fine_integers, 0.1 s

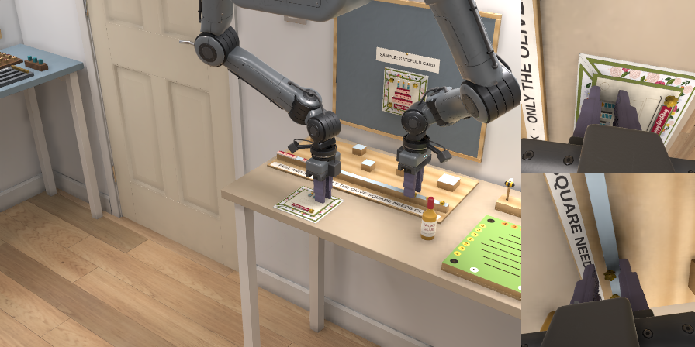R 272 -159 48, 0 0 -100, 100 2 0, 27. L 146 42 20, 0 1 -100, -100 0 0, 19. Base. Camera -1145 -850 963, 66 57 -48, 64 -77 -4
27177,-15915,4763,-21966,-22456,36,2678,14603,4200,1955,-22216,22131,30,1941,0,0,0

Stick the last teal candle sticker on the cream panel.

27176,-15915,4463,-21963,-22456,23,1078,14599,4204,1757,-22240,22123,0,3437,1,-4,0
